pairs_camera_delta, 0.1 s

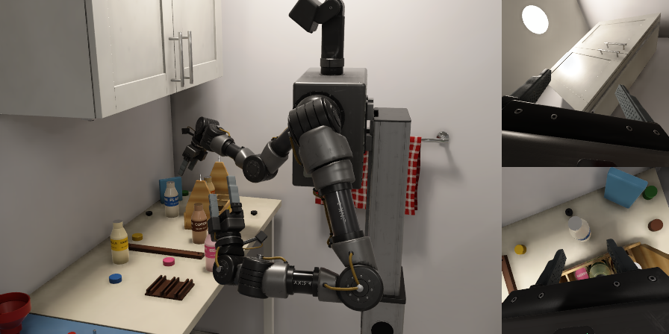R -259 10 2218, -44 78 44, 40 -26 88, 70. L -74 58 1402, -15 -91 39, -43 42 80, 110. Base. Camera 824, -1 -96 -28

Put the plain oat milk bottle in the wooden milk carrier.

R: position x=-40 y=-1 z=+7 rotation rx=-0.1 ry=-8.6 rz=-2.5 | L: position x=+1 y=+0 z=+0 rotation rx=+0.0 ry=+0.0 rz=+0.1 | base forward=+0 left=+0 turn_left=+0.0
